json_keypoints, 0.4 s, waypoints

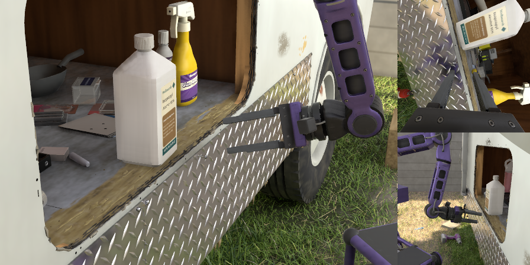R 413 356 18, 53 81 -25, 44 -1 90, 44. Camera -585 794 461, 87 -32 -37, -35 -94 0
{"arm": {"points": [349.9, 258.8, 48.3, 399.3, 356.4, -10.5, 427.7, 355.6, 46.9]}}

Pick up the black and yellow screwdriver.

{"arm": {"points": [351.0, 253.6, 119.1, 408.3, 319.9, 31.1, 436.8, 337.1, 85.9]}}
